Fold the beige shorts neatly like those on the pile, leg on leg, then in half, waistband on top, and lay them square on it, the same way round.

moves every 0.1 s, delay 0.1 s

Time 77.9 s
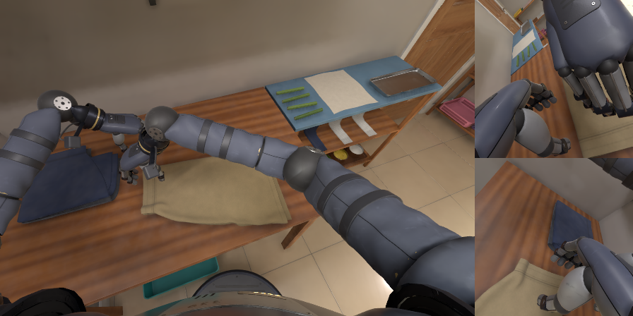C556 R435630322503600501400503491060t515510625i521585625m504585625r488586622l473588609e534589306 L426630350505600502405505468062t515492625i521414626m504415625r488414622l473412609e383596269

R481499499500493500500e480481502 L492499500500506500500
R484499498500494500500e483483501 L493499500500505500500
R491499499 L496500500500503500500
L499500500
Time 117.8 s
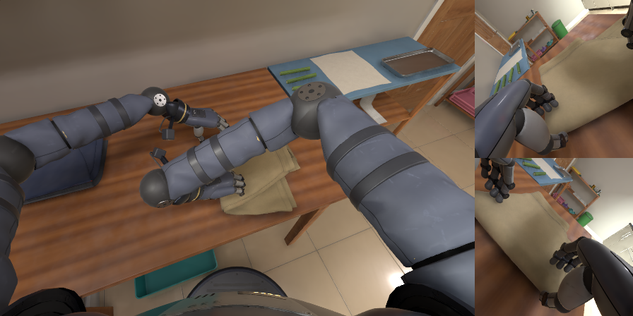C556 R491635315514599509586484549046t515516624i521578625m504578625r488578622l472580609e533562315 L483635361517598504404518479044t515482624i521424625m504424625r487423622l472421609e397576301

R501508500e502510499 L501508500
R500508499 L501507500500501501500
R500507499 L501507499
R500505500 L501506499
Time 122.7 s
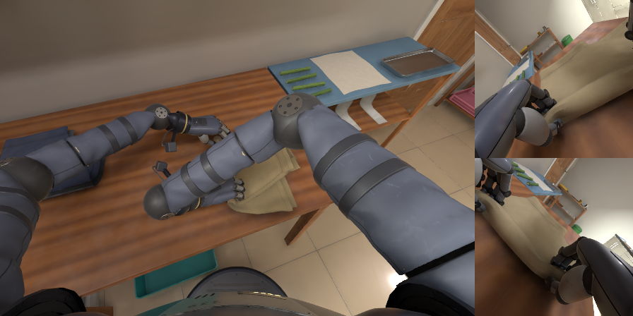C556 R495641317529594517581466547005t516541621i521561624m504562624r488561622l472563609e526565313 L487641361534594507408534481007t516461622i520439624m504438624r487441621l473439609e400587297

Rt503525487m500492497l500498500 Lt503474486i499518493r500503500
R502501501t503525487i500482494r500497500l500497500 Lt503474486m500510496l500501500
R501502501 Lt503473487i499519493m500510496r500503500l500502500
Rt503526486i499481493m501491497 Lt503474487i499518493
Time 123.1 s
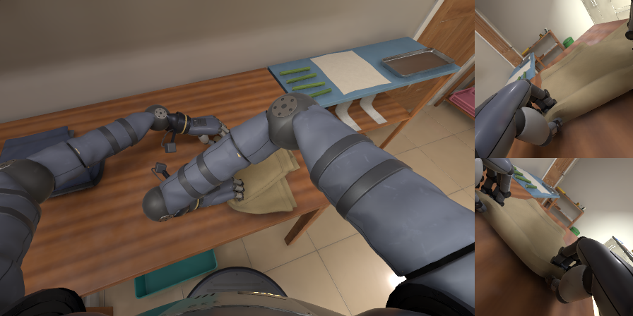C556 R495641317531593518581464547004t516542621i521562625m503561624r487559622l472561609e525564312 L487641362535593507409536481005t516459621i521439625m504439625r487442622l472441609e400588296

Rt503526487r500498500l500499500 Li499518493
R501502500t502524488i499482494l500499500 Lt502476488i499518493r500503500l500501500
Rt502523489i499483494m501492498r500498500 Lt502478490i500517494m501509497
R501502501t502521490i499484494r500498499l500499500 Lt502479491i499516495
Rt501520491i499485495m500493498r500497499l500499500 Lt501480491
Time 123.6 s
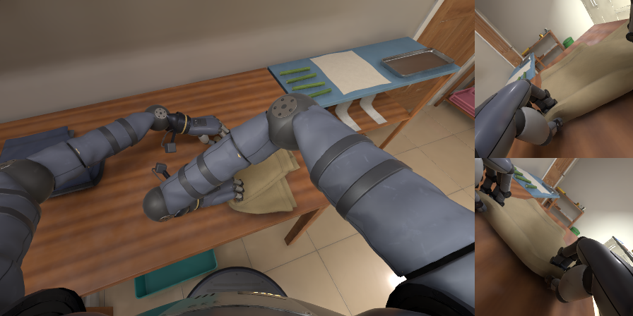C556 R495641318531593518581464547004t517542622i521561625m504560625r487558622l472559609e525564312 L487641362535593507409536481005t517460622i521440625m504439625r487444623l472443609e400588297

Rt501518492i499486495 L500503500t501481492i499515495l500501500
R501503501t502524489i499483494m500492497l500499500 Lt502477490i499517494m500509497r501503499
hold
R501502500t503528485i499480492m501491496 Lt503471486i499520492m500511496l500501500
Rt503529484i499479492m501490496l500499500 L500503501t504470484i500521491m501512495r500503499
Lt504469484l500501500
Li500522491
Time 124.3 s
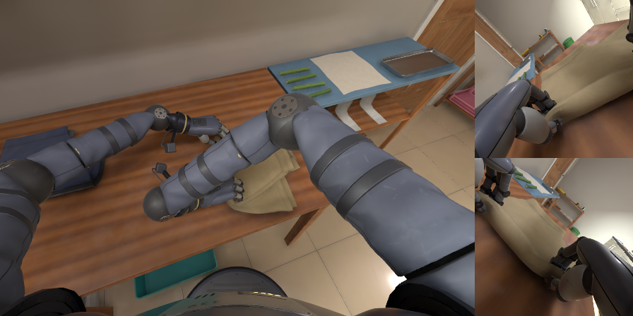C556 R495641318531593518581464547004t517542622i522561625m505560625r487557622l472557609e525564312 L487640362535593507409536481004t517460623i521440626m504440626r487444622l472445609e400588297

Rt502530484m500489496r500497500 L500503500
R501503501 L500503500m500513494r500503499l500501500
Ri497479491l500499500 Lt501468483i491519492
Li490518492
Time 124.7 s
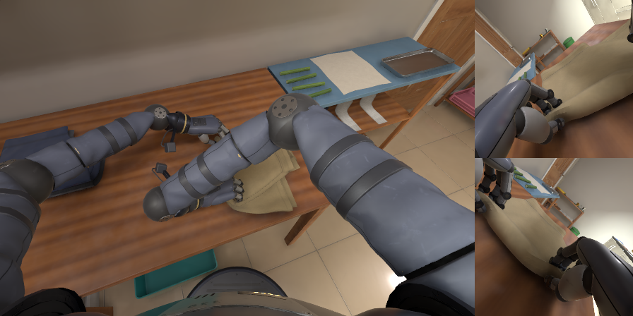C556 R495641318531593518581464547003t518541622i523561626m505559625r487556623l472556609e525564312 L487640362535593507409536481004t519461623i530443625m505440626r487446622l472445609e400588297

hold
Ri498478491 Li497522490r501502500
hold
Re499497500
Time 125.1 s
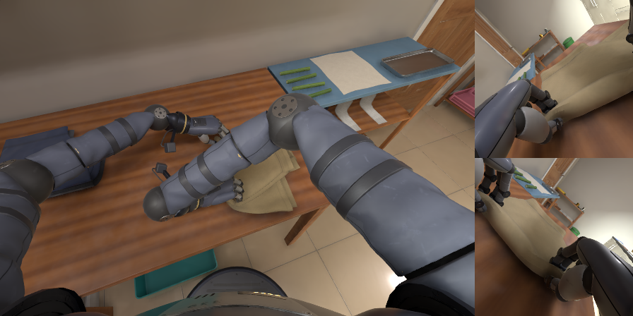C556 R495641318531593518581464547003t518541622i523561626m504559625r487556623l472555609e525564312 L487640362535593507409536481004t517459623i521440626m505440626r487447622l472446609e400588297

Rt502531483m500489495
L500502501
R502498501 L502498502500499500500
R505493502500499500500 L503494502
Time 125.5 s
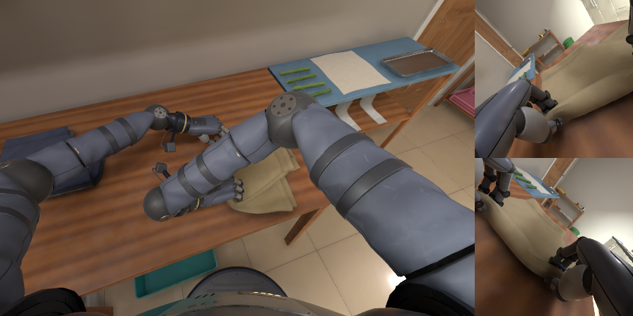C556 R496640318531593518581464547003t518541622i524560626m504559625r487555623l472555609e524563312 L488640362535593507409536481004t517459623i522441626m505441626r488447622l472446609e400588297

R506490503e503487503 L504490503500499500500
R505487503500499500500r501498499e503485503 L505487503
R505486502e504487503 L505487502500499500500
R506487503500499500500e505487503 L504487502500499499500
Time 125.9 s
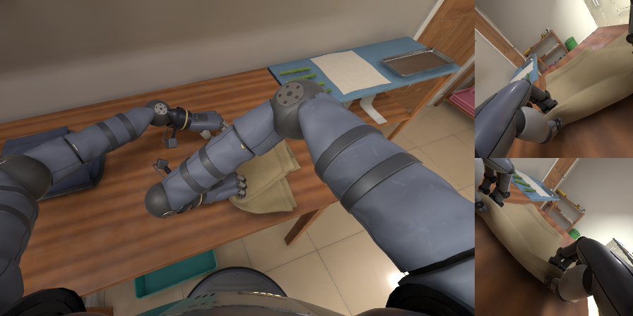C556 R497636319531593518580464548003t518542622i524561626m504559625r487555622l472555609e526559313 L489636362535593508409536480003t516459623i521441626m505441626r488447622l472446609e400586297

R506487503e505485503 L503486503500499499500
R506486503500499500500 L503486503
R506485503 L503486502500499500500
R506485503500499499500 L503485503
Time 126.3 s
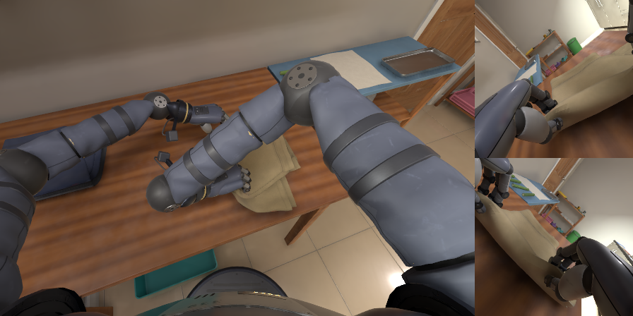C556 R500629320531593519579464549003t518542622i524561626m504559625r488555622l472555609e528552315 L491629363536593508409537478003t516459623i521441626m505441626r488447622l472446609e399583299

R506486503e504484501 L503485502501499499500
R506486503501499499500 L503484502501498499500
R507485503501497499500 L502485503500497499500
R507484504501496499500 L502485503500496498500
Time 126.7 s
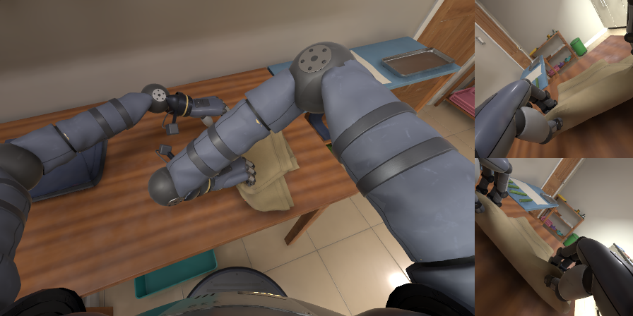C556 R503622321532593521577462551003t518542622i524561626m504559625r488555622l472555609e532545316 L492622365537593510411538476003t516459623i521441626m505441626r488447623l472446609e398579300

R507484506501496499500 L502483504501495498500
R508483507501496498500 L501483504501495498500e496488502
R508482507502495498500 L501483505501496498500
R507483508502495499500 L501482506501496498500
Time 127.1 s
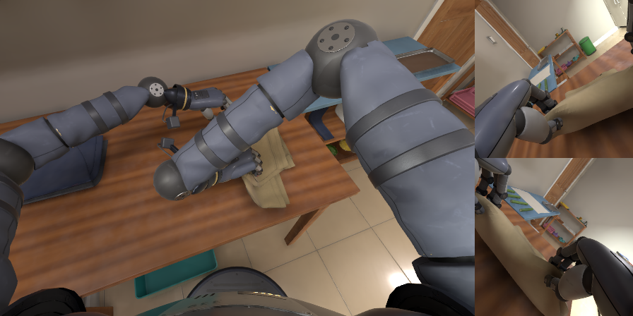C556 R507615324532591525573460556003t518542622i524561626m504559625r488555622l472555609e536538316 L493615367539591514414541470003t516459623i521441626m505441626r488447623l472446609e397575300

R507483509501496499500 L501482506501496498500
R507482509501496498500 L500482506500495499500
R507482509501495498500 L499482507500495499500
R507482509501495498500 L499482507501496498500
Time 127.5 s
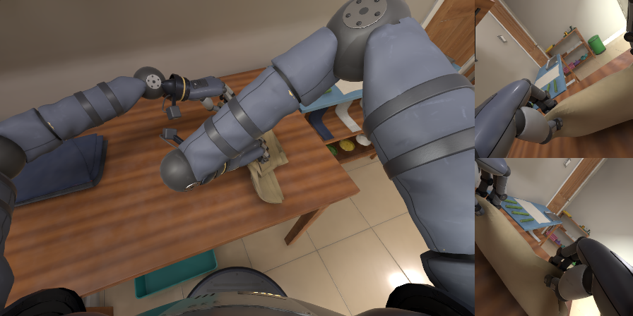C556 R509608328532590528568457559003t518542622i524561626m504559625r488555622l472555609e539533316 L493608369539590516417543465003t516459623i521441626m505441626r488447623l472446609e396572301

R506483509502496499500 L499482506501496498500
R505483509502496499500 L499482507501495498500
R504483509501495498500e511488498 L498483507501495498500
R503484508501495498500e512491499 L497484506501496498500
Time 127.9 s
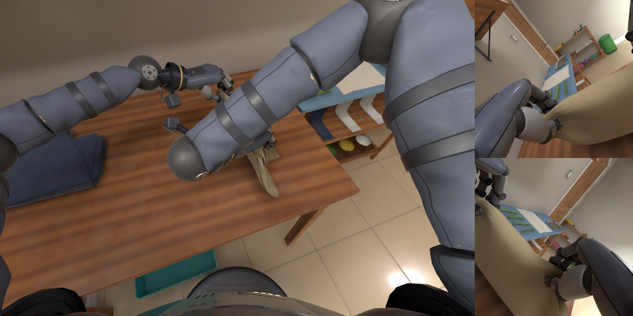C556 R512600333532589532563455563003t519542622i524561626m504559625r488555622l472555609e544526315 L493600373541589520420546460003t516459623i521441626m505441626r488447623l472446609e395569301

R502490505 L498490503
Rl500499500 L500496501500499500500
hold
R500500500
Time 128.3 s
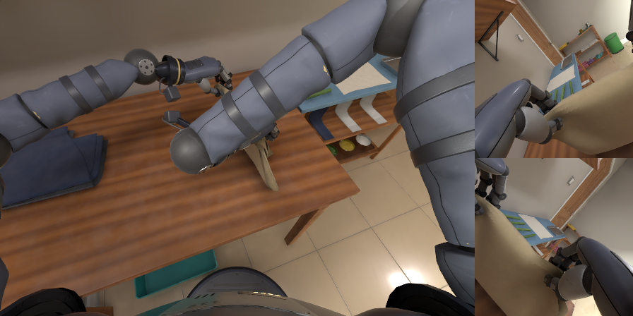C556 R513597334532589534561454565003t519542622i524561626m504559625r488554622l472555609e547524314 L492597374541588522422547458003t516459623i521441626m505441626r488447623l472446609e394566301

hold
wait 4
R500491503502497499500 L498491502501497499500e496490499
R499482507503494499500 L496483504502494498500
R500480508503493499500 L494480504503493498500
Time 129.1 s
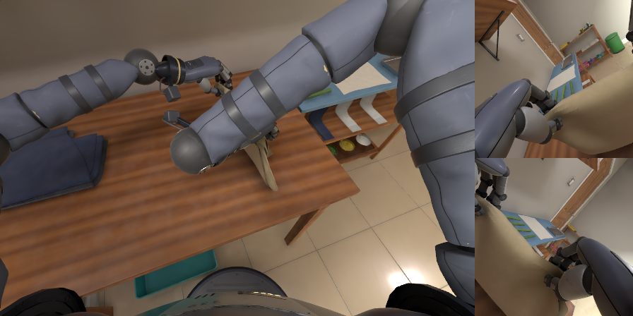C556 R513594336532588536558452565003t519542622i524561626m504559625r488554622l472555609e548521313 L491594375541588524424548456003t516459623i521441626m505441626r488447623l472446609e393562301

R500482509503493498500e504480492 L493482505502494498500
R500484511503493498500e504481492 L492483506502494497500
R499484512502493498500e506485493 L490484506502493497500
R499484512502494498500e508487494 L490484506502493498500
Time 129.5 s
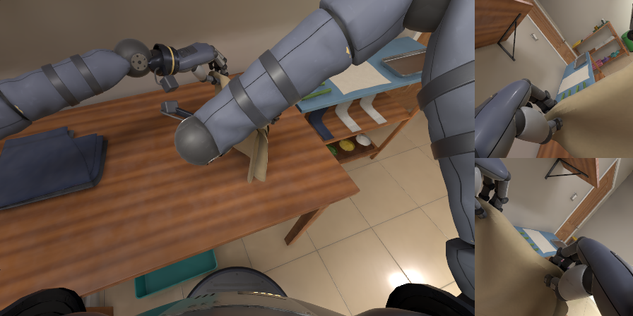C556 R512587341529585543550448569003t519542622i524561626m504559625r488554622l472555609e551513310 L488587378542585531431552450003t516459622i521441626m505441626r488447623l472446609e390558299

R499483512503494499500e508488494 L491483506502494498500
R498484512503493499500e508489494 L489484506502493498500
R498485513503493498500e508489494 L488485505502493498500
R497485513503493498500 L488485505502494498500
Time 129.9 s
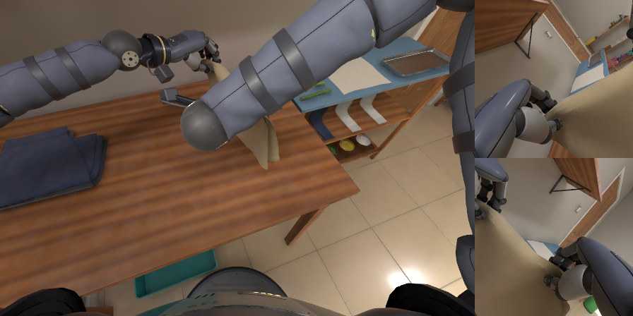C556 R512580346527583548543445572003t519542622i524561626m504559625r488554622l472555609e553509308 L484580381541583537437555446003t516459622i521441626m505441626r488447623l472446609e388555298

R497486513503493499500 L488486506502493497500
R496487513502493499500 L488487506502493497500
R496488513502494499500 L488488506502494498500
R496489512503494499500 L488489505502494498500
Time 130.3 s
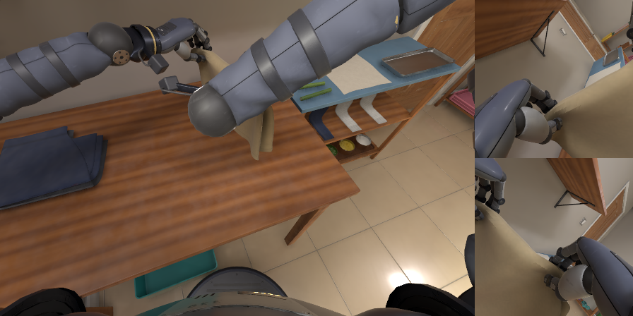C556 R510574352524581554534441574002t519542622i524561626m504559625r488554622l472555609e557506306 L479574384540581544445559441003t516459622i521441626m505441626r488447623l472446609e386555296

R495489512503493499500 L489490505502493498500
R495490512503493499500 L489491505502493498500
R495491512503493499500 L489491505503493499500
R495492512503493499500 L489491505503493499500
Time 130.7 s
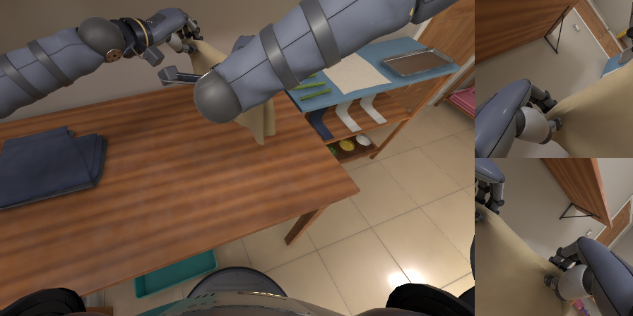C556 R508570358520578559525438574002t519542622i524561626m504559625r488554622l472555609e559504305 L474570386538578550453563438003t516459622i521441626m505441626r488447623l472446609e385557294

R494492512503493500500e512507505 L489491504503493499500
R494491512503493500500e516513508 L488492504503493499500
R494492512503493500500e515514507 L489492505503493498500
R494493513503493500500e514515507 L488493504502493498500
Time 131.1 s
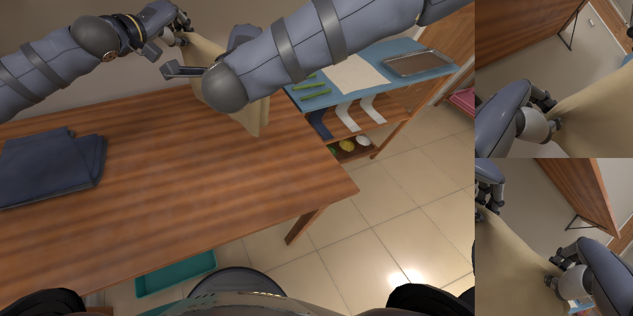C556 R505566365513575565516434573002t519542622i524561626m504558625r488554622l472555609e566508307 L468566389533575558461566436003t516459622i521441626m505441626r488447623l472446609e384561293

R493493513503493500500e513514506 L488493503502494499500
R493493513504493500500e509510504 L488493503503494499500
R493494512503493500500e506504501 L488493504503493499500
R493493513503493500500e504500500 L487494504503493499500
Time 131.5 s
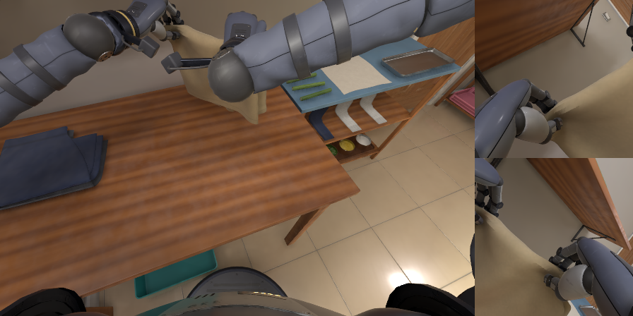C556 R502563370507572569509431572002t519542622i524561626m504558625r488554622l472555609e569512309 L463563391529572563468569435003t516459622i521441626m505441626r488446623l472446609e383562292

R492494513503493500500 L487495503503493499500
R491495513503493500500 L487495503503493499500
R491496513503493499500 L487496503502493498500
R491496513503493499500 L487496503503493498500
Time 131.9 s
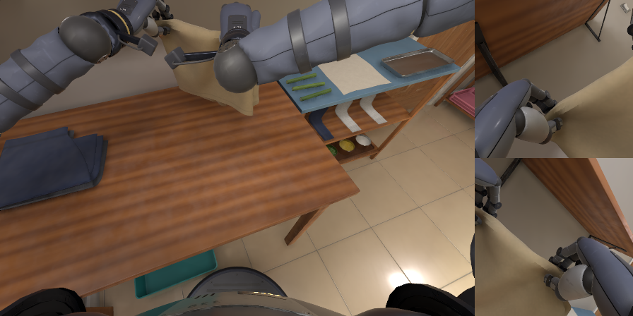C556 R497561377499569572500428569002t519542622i524561626m504558625r488554622l472555609e571514309 L456561393523569569478573435003t516459622i521441626m505441626r487446623l472446609e383566290

R491497512503493500500 L488497503503494499500
R495498507 L493497502502496500500
hold
L500499499
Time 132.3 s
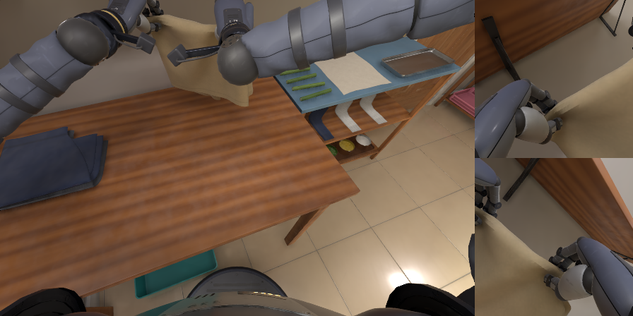C556 R494560382494567574495426567002t519542622i524561626m504558625r488554622l472555609e571515310 L452560395518566572483575436003t516459622i521441626m505441626r487446623l472446609e383568290

hold
R500499499
hold
hold
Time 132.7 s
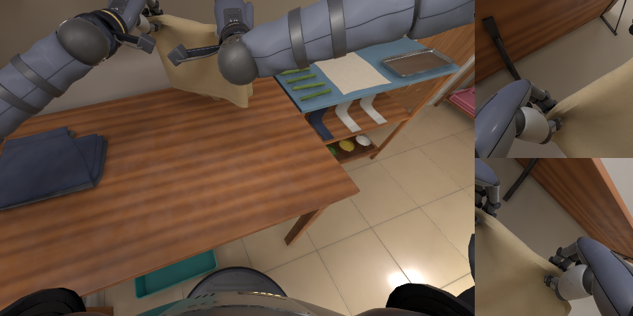C556 R494560381494567574495426567002t519542622i524561626m504558625r488554622l472555609e571515310 L452560395518566573483575436003t515459622i521441626m505441626r487446623l472446609e383568290

R500498499
hold
hold
hold
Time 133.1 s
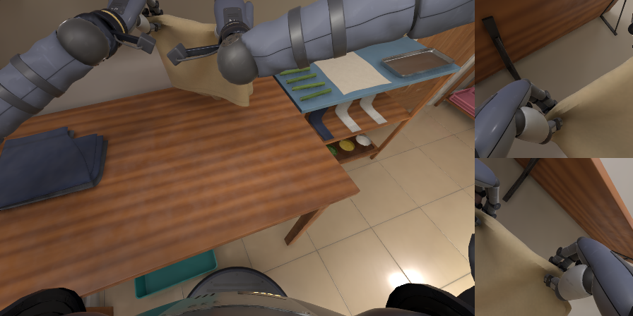C556 R494560381494567574495426567002t519542622i524561626m504558625r488554622l472555609e571515310 L452560395518566572483575436003t515459622i521441626m505441626r487446623l472446609e383568290

hold
hold
hold
hold
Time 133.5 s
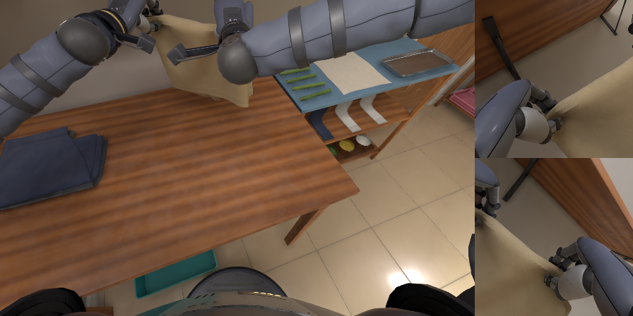C556 R494560381494567574495426567002t519542622i524561626m504558625r488554622l472555609e571515310 L452560395518566572483575436003t515459622i521441626m505441626r487446623l472446609e383568290

hold
hold
hold
hold
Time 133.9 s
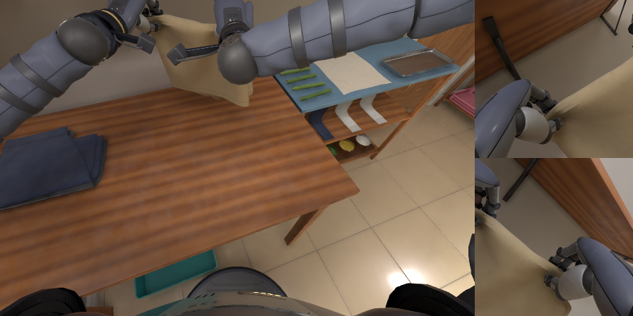C556 R494560381494567574495426567002t519542622i524561626m504558625r488554622l472555609e571515310 L452560395518566573483575436003t515459622i521441626m505441626r487446623l472446609e383568290

hold
hold
hold
hold
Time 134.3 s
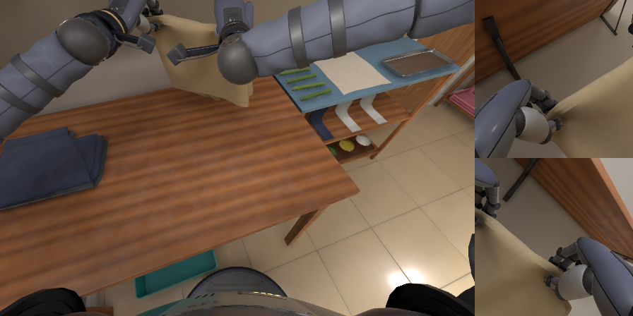C556 R494560381494567574495426567002t519542622i524561626m504558625r488554622l472555609e571515310 L452560395518566572483575436003t515459622i521441626m505441626r487446623l472446609e383568290

hold
hold
hold
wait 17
Le502504501
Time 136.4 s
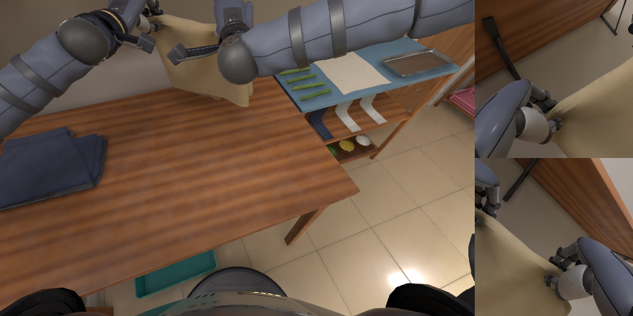C556 R494560381494567574495426567002t519542622i524561626m504558625r488554622l472555609e571515310 L452560395518566572483575436003t515459622i521441626m505441626r487446623l472446609e383568290

Le505514501
Le509522502
Le511525502
Re499497499 Le513526503
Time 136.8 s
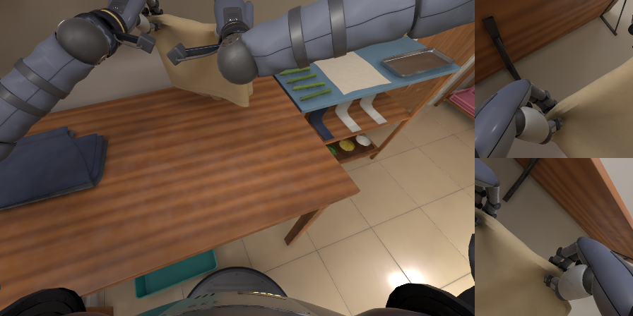C556 R494559381494567574495426567002t519542622i524561626m504558625r488554622l472555609e571515310 L452560395518567572483575436003t515459622i521441626m505441626r487446623l472446609e386576290

Le515525503
Le517525503
Le519525503
Le514517502
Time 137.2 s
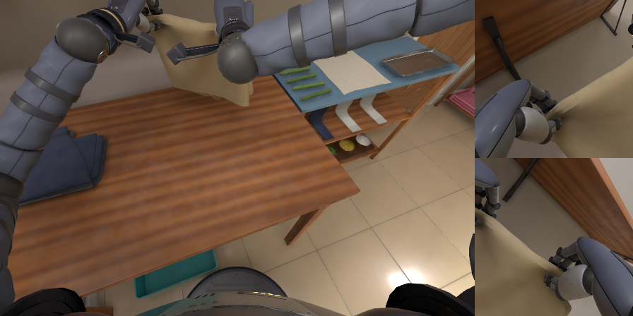C556 R494559381494567574495426567002t519542622i524561626m504558625r488554622l472555609e571514309 L452560395518567572483575436003t515459622i521441626m505441626r487446623l472446609e391584291

hold
hold
hold
hold
hold
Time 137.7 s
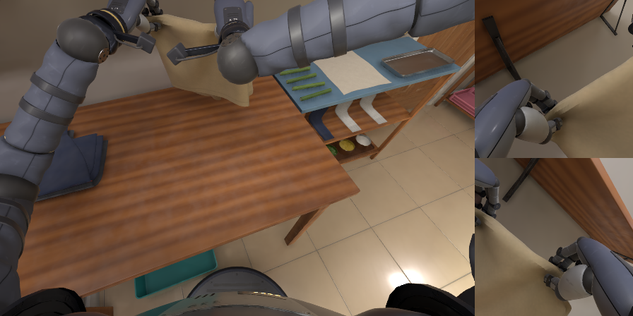C556 R494559381494567574495426567002t519542622i524561626m504558625r488554622l472555609e570514309 L452560395518567572483575436003t515459622i521441626m505441626r487446623l472446609e395588292

B500500504
B500500513
B500500526
R498499499 L498500499 B500500539
R497499499 L497500499 B500500551
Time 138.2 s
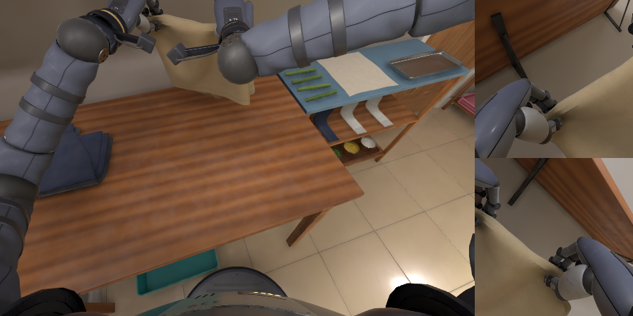C556 R494559381494567574495426567002t519542622i524561626m504558625r488554622l472555609e570514309 L452560395518567572483575436003t515459622i521441626m505441626r487446623l472446609e394588291

B500500560
R498500499501499500500 L498499498 B500500566
B500500571
R500499499500500500500 B500500574
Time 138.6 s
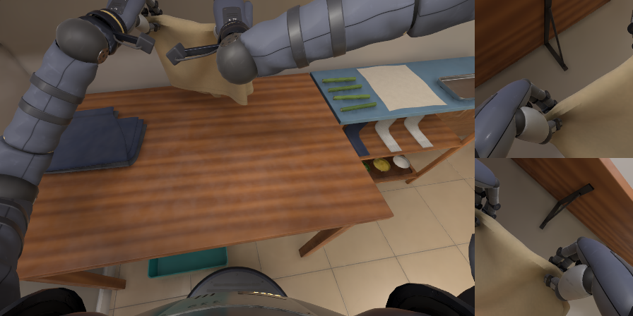C556 R494560381494567574494425566002t519542622i524561626m504558625r488554622l472555609e570514309 L451560394518566572483575436003t515459622i521441626m505441626r487446623l472446609e394588291

B500500575
B500500572
B500500568
B500500561
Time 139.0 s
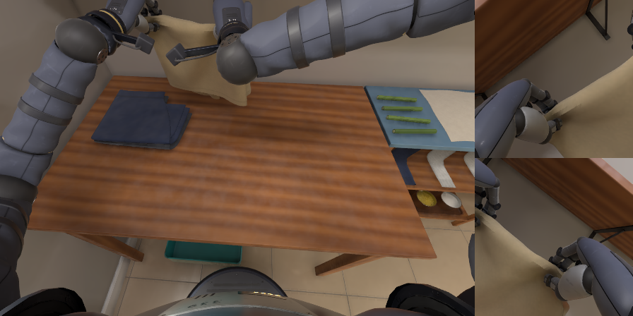C556 R494560381494567574494426567002t519542622i524561626m504558625r488554622l472555609e570514310 L451560394518566572483575436003t515459622i521441626m505441626r487446623l472446609e394588291

B500500553
R502499499 B500500543
L502499500 B500500531
B500500518
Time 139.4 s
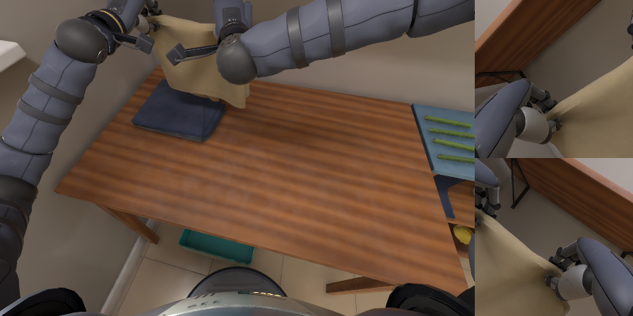C556 R494559381494567574494425566002t519542622i524561626m504558625r488554622l472555609e570514310 L451560394518566573483575436003t515459622i521441626m505441626r487446623l472446609e394588290

R503500500 L503499500
L503499500
hold
R501499499
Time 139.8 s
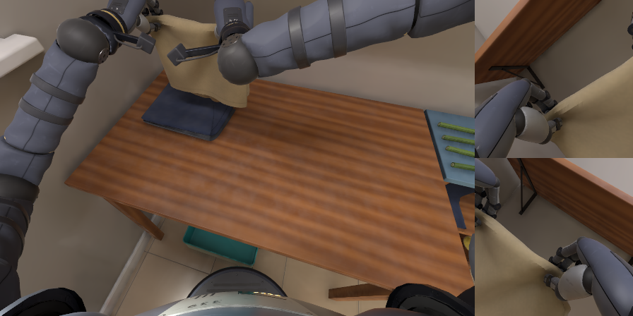C556 R494560381494567574495425566002t519542622i524561626m504558625r488554622l472555609e571515310 L452560395518566572483575436003t515459622i521441626m505441626r487446623l472446609e394588291

hold
hold
hold
hold
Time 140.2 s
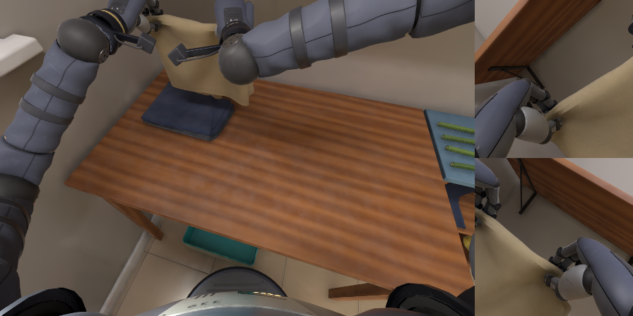C556 R494559381494567574494425566002t519542622i524561626m504558625r488554622l472555609e571515310 L452560395518566572483575436003t515459622i521441626m505441626r487446623l472446609e395588292

hold
hold
hold
hold
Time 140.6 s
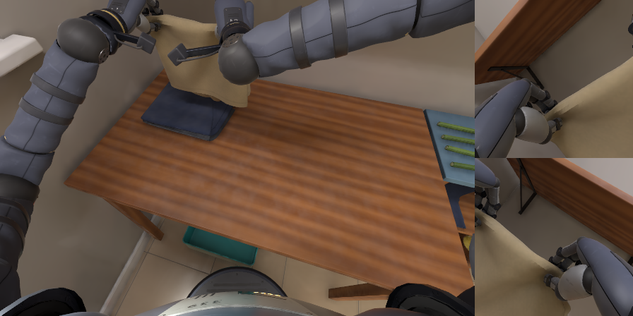C556 R494559381494567574494425566002t519542622i524561626m504558625r488554622l472555609e571515309 L452560395518566572483575436003t515459622i521441626m505441626r487446623l472446609e394588291

hold
hold
hold
hold
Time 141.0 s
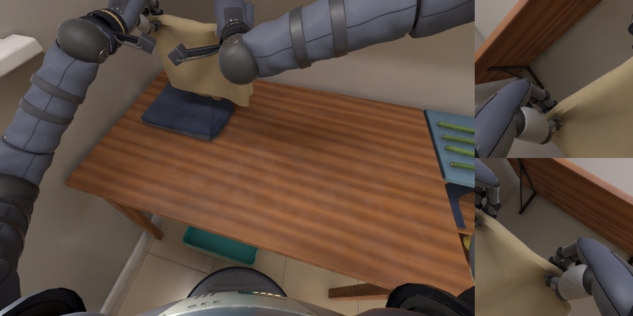C556 R494559381494567574495425566002t519542622i524561626m504558625r488554622l472555609e571515309 L452560395518566572483575436003t515459622i521441626m505441626r487446623l472446609e394588291

hold
hold
hold
hold
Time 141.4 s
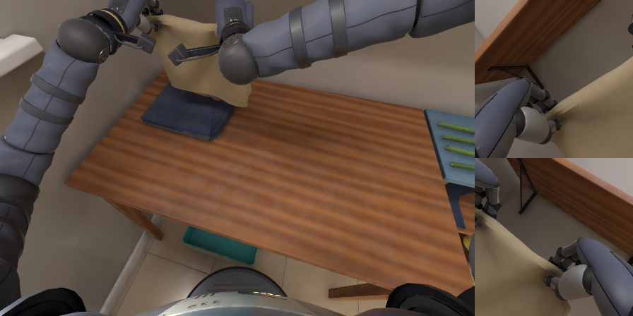C556 R494559381494567574495425566002t519542622i524561626m504558625r488554622l472555609e571515310 L452560395518566572483575436003t515459622i521441626m505441626r487446623l472446609e394588291

hold
hold
hold
hold
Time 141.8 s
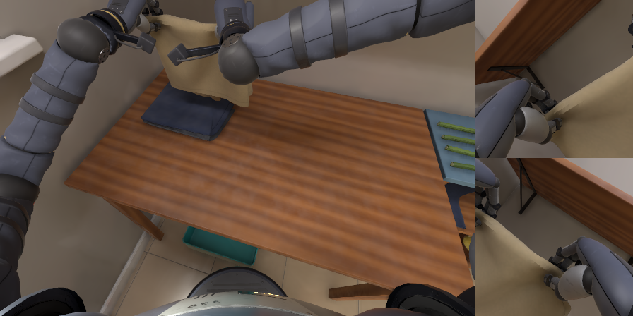C556 R494559381494567574495425566002t519542622i524561626m504558625r488554622l472555609e571515310 L452560395518566572483575436003t515459622i521441626m505441626r487446623l472446609e394588291

hold
hold
hold
hold
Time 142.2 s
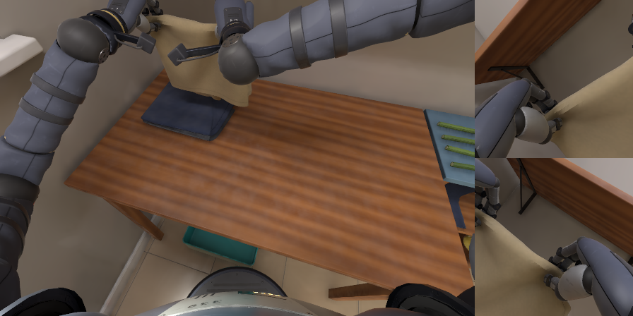C556 R494559381494567574495425566002t519542622i524561626m504558625r488554622l472555609e571515310 L452560395518566572483575436003t515459622i521441626m505441626r487446623l472446609e394588291

hold
hold
hold
hold
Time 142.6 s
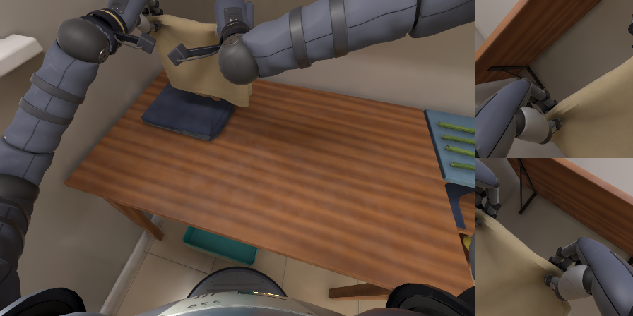C556 R494559381494567574495425566002t519542622i524561626m504558625r488554622l472555609e571515310 L452560395518566572483575436003t515459622i521441626m505441626r487446623l472446609e394588291

hold
hold
hold
hold
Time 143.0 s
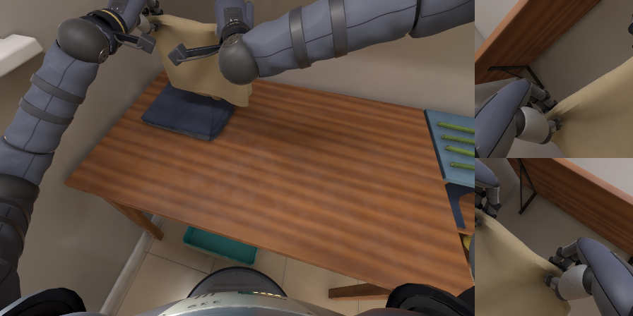C556 R494559381494567574495425566002t519542622i524561626m504558625r488554622l472555609e571515310 L452560395518566572483575436003t515459622i521441626m505441626r487446623l472446609e394588291

hold
hold
hold
hold
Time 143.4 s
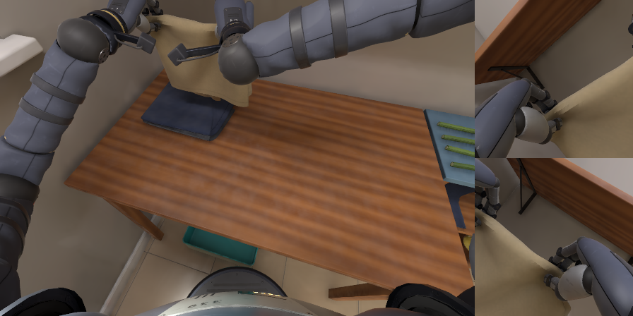C556 R494559381494567574495425566002t519542622i524561626m504558625r488554622l472555609e571515310 L452560395518566572483575436003t515459622i521441626m505441626r487446623l472446609e394588291

hold
hold
hold
hold
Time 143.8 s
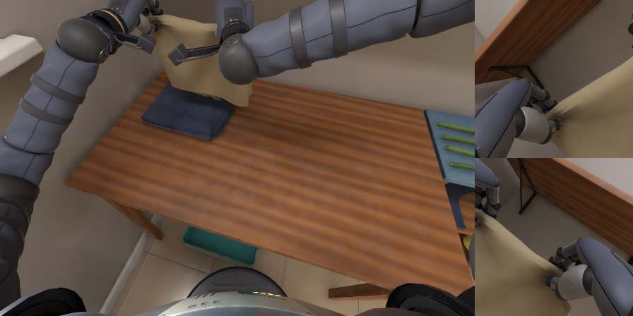C556 R494559381494567574495425566002t519542622i524561626m504558625r488554622l472555609e571515310 L452560395518566572483575436003t515459622i521441626m505441626r487446623l472446609e394588291

hold
hold
hold
hold
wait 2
